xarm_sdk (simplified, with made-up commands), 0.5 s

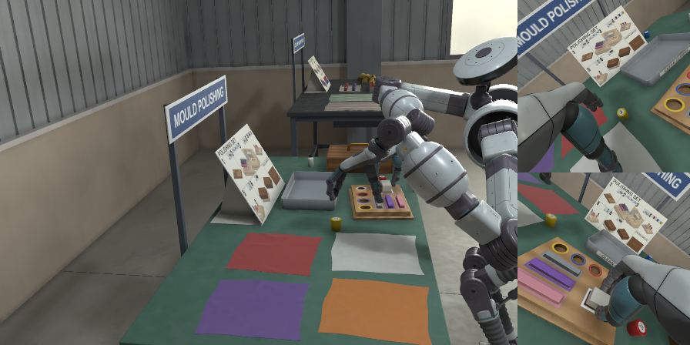R 473 228 62, 0 0 -100, 95 31 0, 29, tips 21 35 153, 30 84 154, 6 85 155. L 490 610 146, 0 0 -100, -100 0 0, 119, tips 21 14 152, 30 -130 154, 6 -130 154. Base. Camera 111 2077 733, 41 -85 -31, -91 -42 -6
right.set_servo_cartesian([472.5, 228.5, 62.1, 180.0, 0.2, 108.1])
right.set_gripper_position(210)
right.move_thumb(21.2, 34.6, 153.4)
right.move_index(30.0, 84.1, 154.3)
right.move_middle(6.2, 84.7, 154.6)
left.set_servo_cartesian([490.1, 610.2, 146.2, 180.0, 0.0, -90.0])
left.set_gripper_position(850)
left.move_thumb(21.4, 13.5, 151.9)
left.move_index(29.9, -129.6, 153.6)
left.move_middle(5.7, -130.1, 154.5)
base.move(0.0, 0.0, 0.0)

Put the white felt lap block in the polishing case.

right.set_servo_cartesian([471.8, 229.0, 57.1, 180.0, 0.3, 108.1])
right.set_gripper_position(104)
right.move_thumb(21.6, 46.0, 150.9)
right.move_index(29.8, 77.1, 152.7)
right.move_middle(6.0, 80.4, 152.9)
left.set_servo_cartesian([490.1, 610.2, 146.3, 180.0, 0.0, -90.0])
